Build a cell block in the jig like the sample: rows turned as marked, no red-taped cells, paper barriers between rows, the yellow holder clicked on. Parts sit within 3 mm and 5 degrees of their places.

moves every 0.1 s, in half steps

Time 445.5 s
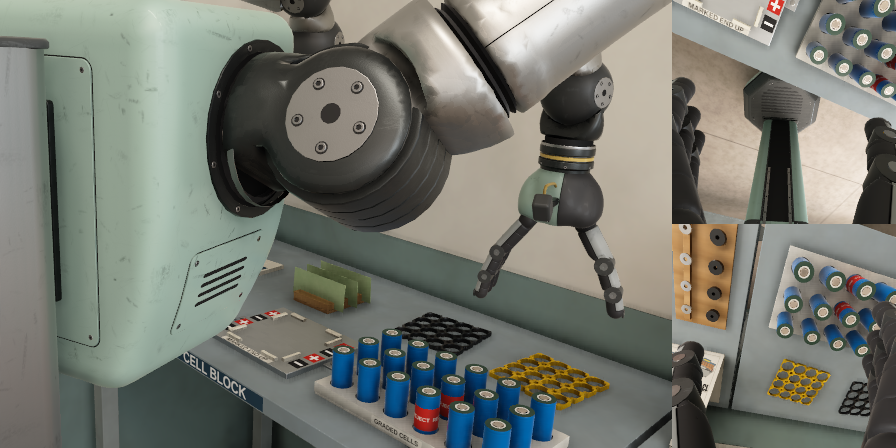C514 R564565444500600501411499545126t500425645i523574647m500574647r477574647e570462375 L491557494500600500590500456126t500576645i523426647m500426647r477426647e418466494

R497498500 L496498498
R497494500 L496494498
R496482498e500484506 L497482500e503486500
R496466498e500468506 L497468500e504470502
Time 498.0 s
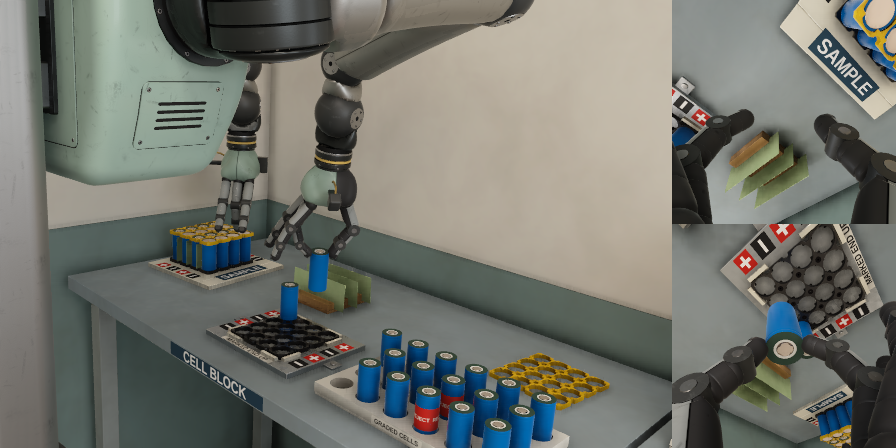C514 R495582535493599514402496480025t500478644i523578645m500521646r477584643e544479473 L454588599500600500506500600047t500534645i523400632m500468647r477400632e392481579

R466552556506494502500r500501499e456544545
R483566534
R496568514503500499500
R501556503r500498501
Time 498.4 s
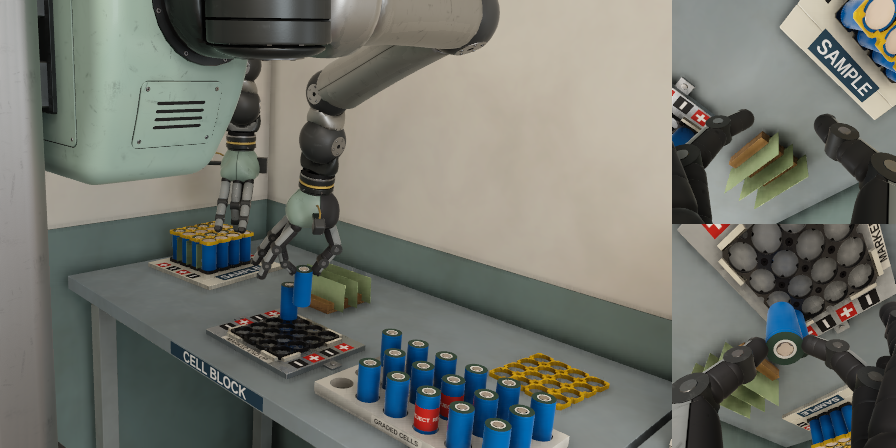C514 R490595545492598516403496477025t500479644i523578645m500521646r477584643e536489481 L454588599500600500506500600047t500534645i523400632m500468647r477400632e392481579

R501540498
R501520498
hold
R499498497
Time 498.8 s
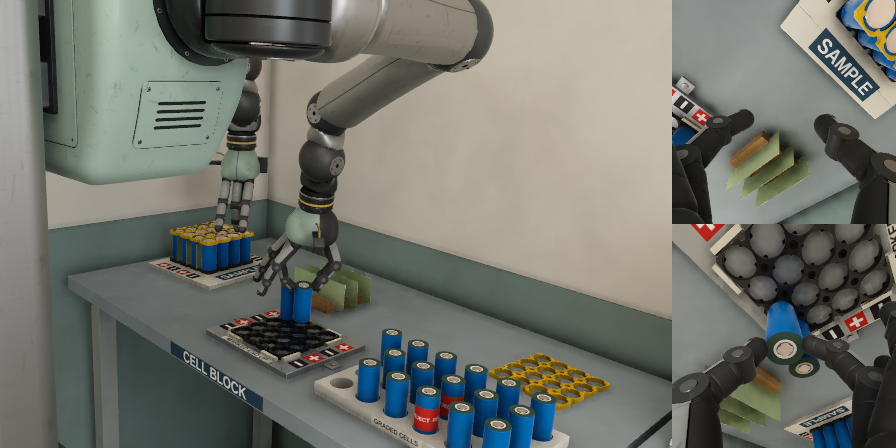C514 R490601545492598517403496478025t500479644i523578645m500521646r477582644e535493481 L454588599500600500506500600047t500534645i523400632m500468647r477400632e392481579

hold
R499498497
R500502500502500501500
R501506503
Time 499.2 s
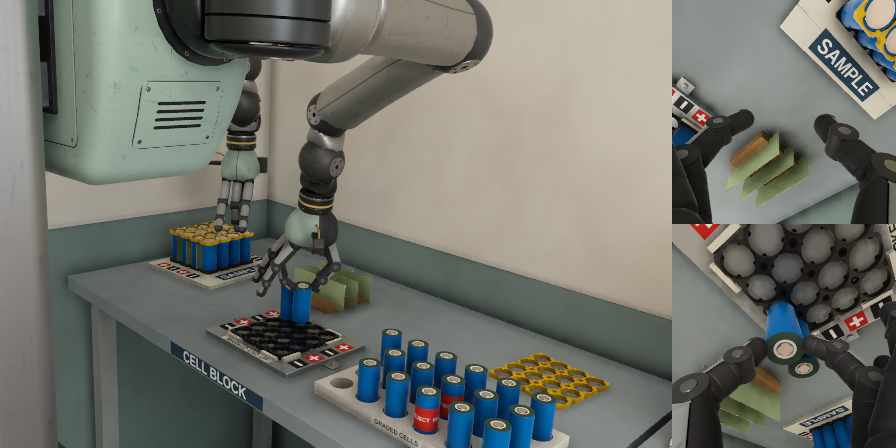C514 R490602546491598517403495478025t500479644i523578645m500521646r477582644e535493481 L454588599500600500506500600047t500534645i523400632m500468647r477400632e392481579

R502508501503500499500
R499506497
hold
R500498493500500500500
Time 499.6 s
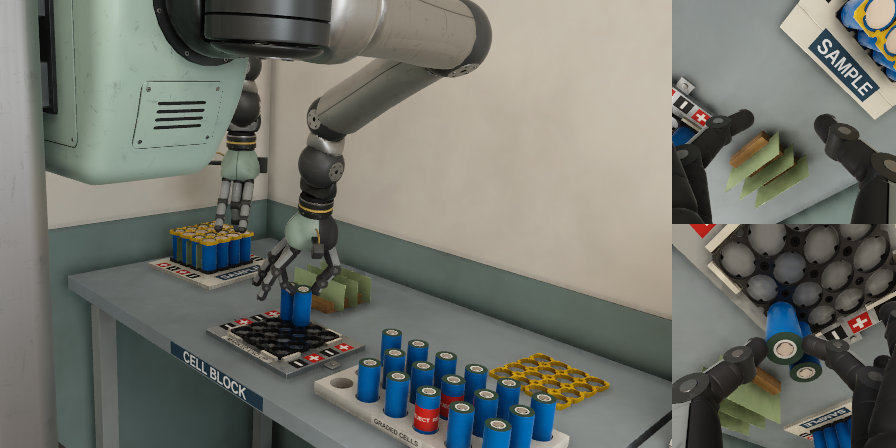C514 R490603546492598518403496477025t500479644i523578645m500521646r477582644e535495481 L454588599500600500506500600047t500534645i523400632m500468647r477400632e392481579

R501498496494500498500
R501500503487500498500
R500502512482500498500
R497502515478500497500
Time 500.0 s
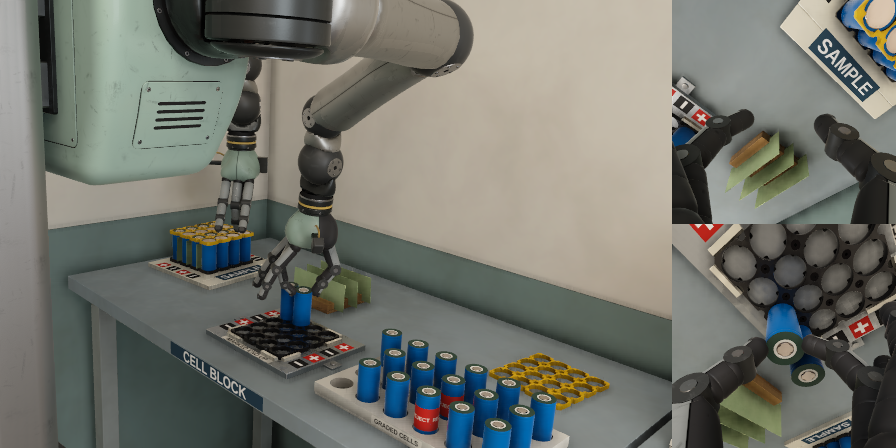C514 R490604547493600507403495478025t500479644i523578645m500521646r477582644e530495485 L454588599500600500506500600047t500534645i523400632m500468647r477400632e392481579

hold
R500498500497500498500
hold
hold
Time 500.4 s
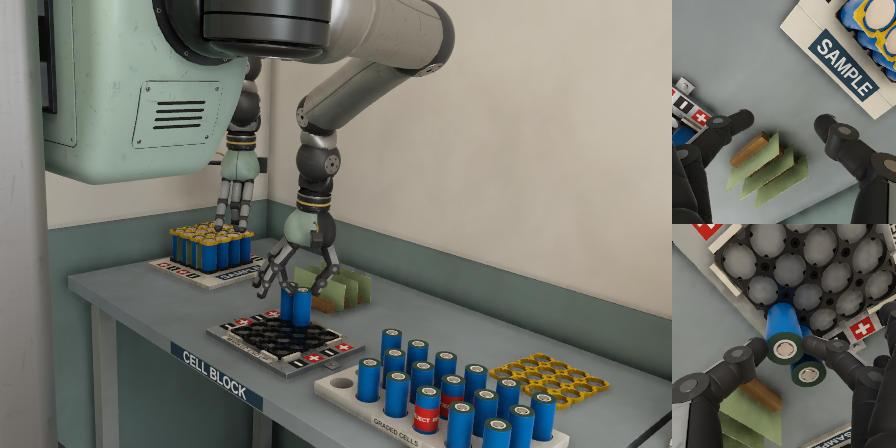C514 R490604548494600503403495478025t500479644i523578645m500521646r477582644e525495488 L454588599500600500506500600047t500534645i523400632m500468647r477400632e392481579

hold
R499498497500500500500
R498498499t500513495m500479492
R498498496t500499500m500499500
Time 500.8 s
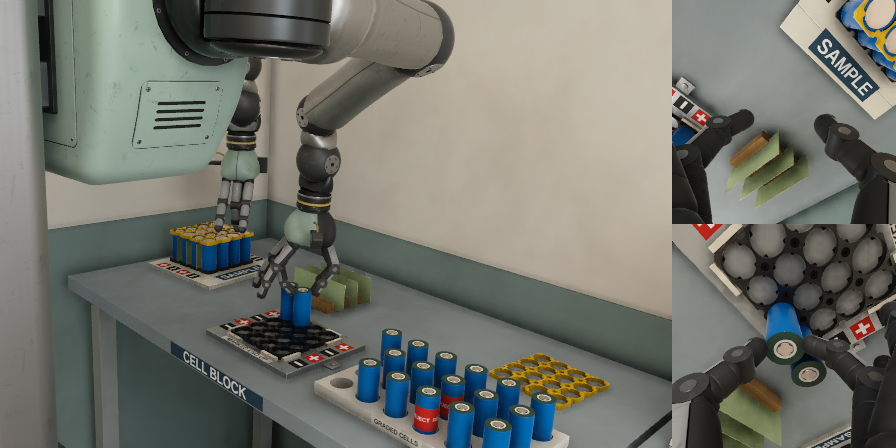C514 R490604549494600503403495478026t500478644i523578645m500522646r477582644e525495488 L454588599500600500506500600047t500534645i523400632m500468647r477400632e392481579

Rm500501500
R498496496
R498494496t500500499
R499488497t500499500m500500499
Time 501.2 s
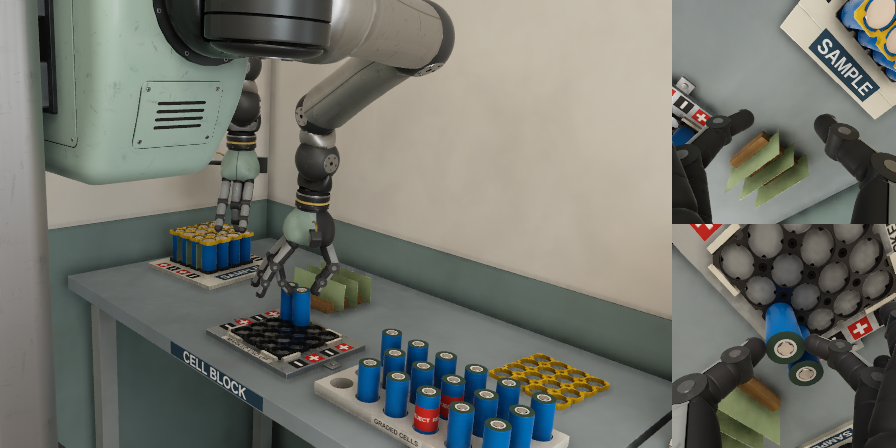C514 R489604548494600503403495478029t500476644i523578645m500524646r477582644e525495488 L454588599500600500506500600047t500534645i523400632m500468647r477400632e392481579

R502472497t500495500i500502499m500504500r500501499
R503450492t500491500i500513493m500508500r500511493
R518444476500504500500i500514492r500513492e529456485
R544454450498508499500t500494500i500514492r500513491
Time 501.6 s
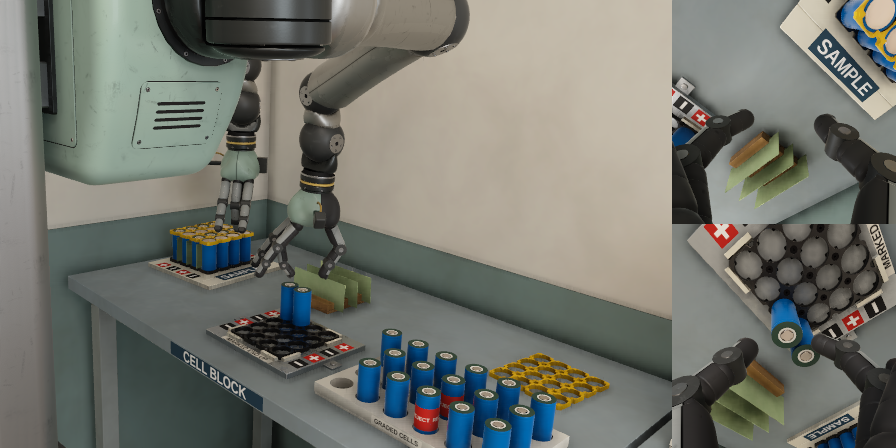C514 R491595546494600503402495479041t500470644i523588640m500529646r477590639e529488486 L454588599500600500506500600047t500534645i523400632m500468647r477400632e392481579

R565472430497512501500i500513491r500511491
R573490421497516501500i500510492r500508493
R577500419497518498500r500506495
R577504419497518498500i500504496
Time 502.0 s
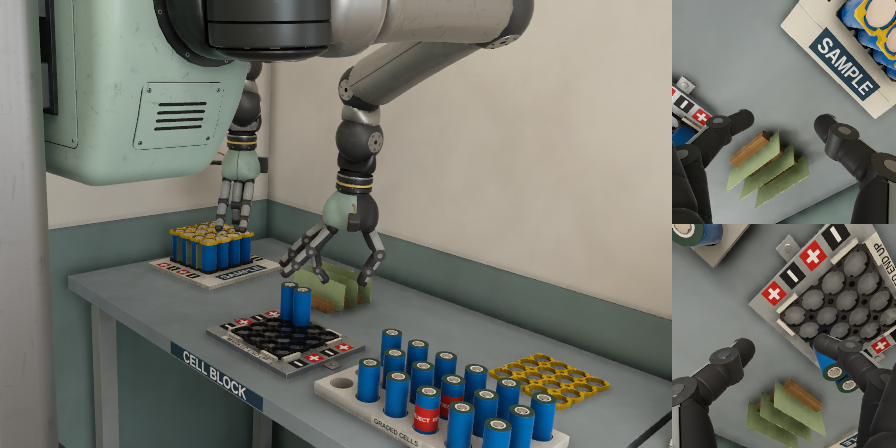C514 R509592528495600502400496492046t500468644i523598633m500531646r477601630e545485473 L455588599500600500506500600047t500534645i523400632m500468647r477400632e392481579

R573504421497516498500r500502499e558496433
R574504419497514498500i500504496e552492431
R565516430498512499500e542500439
R550534444
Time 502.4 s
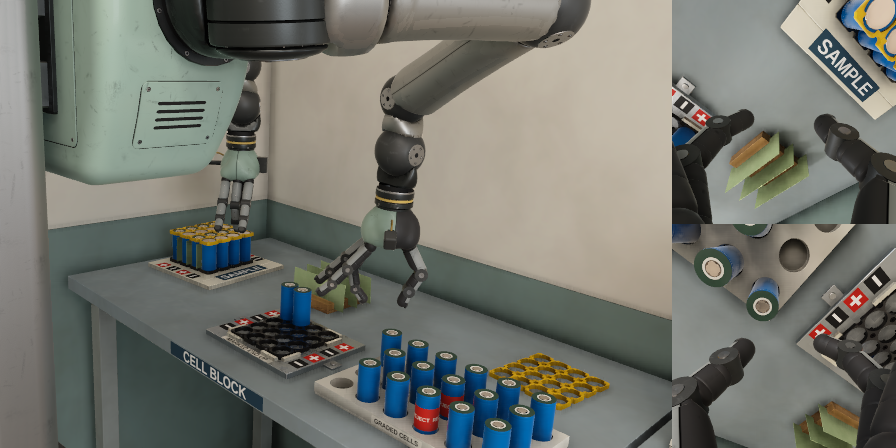C514 R524595513497600501400497502046t500467644i523598633m500531646r477603629e556484458 L454588599500600500506500600047t500534645i523400632m500468647r477400632e392481579

R531544463497502501500
R514542483
R503530495i500504496
R499512497501500498500
